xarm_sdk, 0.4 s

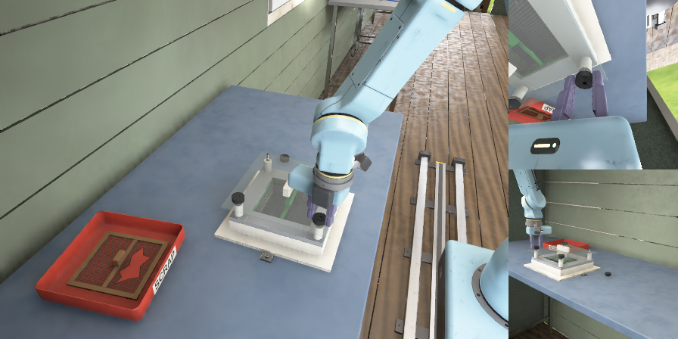R 412 12 99, 0 0 -100, -98 22 0, 25. Base. Camera 337 546 585, 31 -75 -58, -92 -38 0
arm.set_servo_cartesian([412.3, 11.8, 99.0, 179.8, 0.0, -102.5])
arm.set_gripper_position(295)
base.move(0.0, 0.0, 0.0)

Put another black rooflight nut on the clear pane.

arm.set_servo_cartesian([419.6, 22.2, 97.9, 179.7, -0.1, -157.2])
arm.set_gripper_position(3)
base.move(0.0, -0.1, 0.0)
